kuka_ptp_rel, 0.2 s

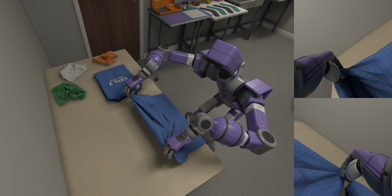R joints 135 46 -79 93 -123 69 -131, 697 -198 938, 26 0 -97, 97 1 26, 0, tips 15 46 121, 19 58 125, 5 59 126, -13 53 122. L joints 133 49 -76 93 57 -69 46, 697 225 939, 26 1 -97, -97 0 -26, 0, tips 14 -46 121, 16 -60 126, 3 -57 124, -13 -53 122. Torso joints 221. Base. Camera 974 489 1697, -34 -59 -73, -88 48 2

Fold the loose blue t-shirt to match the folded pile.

SET_base({forward 10.2, left 0.0, turn_left 0.00})
